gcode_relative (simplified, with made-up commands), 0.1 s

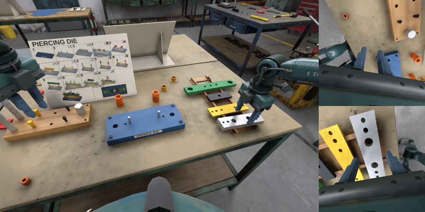R 508 -338 66, 0 0 -100, -98 -20 1, 66. L 390 331 214, -1 1 -100, 96 -27 -1, 26. Base. Head 0 43. Camera 112 0 483, 73 0 -68, 0 -100 0

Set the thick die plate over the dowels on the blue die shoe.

T1 G91 G1 X-0.1 Y0.0 Z-9.3 A0.5 B-0.5 C0.0 S65.6
